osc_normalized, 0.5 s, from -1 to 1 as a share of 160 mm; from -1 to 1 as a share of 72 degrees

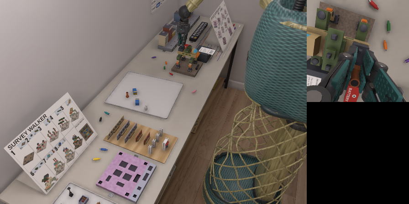R 631 -470 199, 1 0 -100, 99 -14 1, 14. Base. Camera 292 1290 1188, 23 -72 -66, -95 -30 1

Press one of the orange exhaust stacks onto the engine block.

[-0.004, -0.010, -0.096, 0.000, 0.000, 0.000, 1.00, 0.000, 0.000, 0.000]
